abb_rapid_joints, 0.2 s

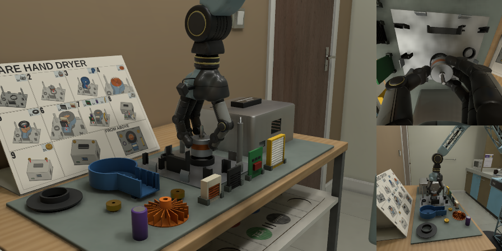R joints 11 34 11 110 -10 34 -2, 698 -29 74, 6 0 -100, 99 14 6, 46, tips 0 -30 174, 30 22 176, 0 39 179, -30 22 176. Torso joints 522. Camera 14 625 339, 73 -64 -24, -66 -75 -1
MoveAbsJ [11.1,34.0,10.7,109.6,-10.4,34.1,-1.8], vmax, fine, tool0;
g_MoveTo 46.4;
Set_thumb [0.0,-30.2,174.0];
Set_index [30.3,22.0,175.5];
Set_middle [0.0,39.4,178.7];
Set_ring [-30.3,22.3,175.6];
Set_torso [521.6];

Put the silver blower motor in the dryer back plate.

MoveAbsJ [11.0,34.5,10.4,110.1,-10.6,32.6,-1.6], vmax, fine, tool0;
g_MoveTo 31.4;
Set_thumb [0.0,2.8,160.1];
Set_index [30.3,9.5,171.4];
Set_middle [0.0,3.8,168.5];
Set_ring [-30.3,9.8,171.4];
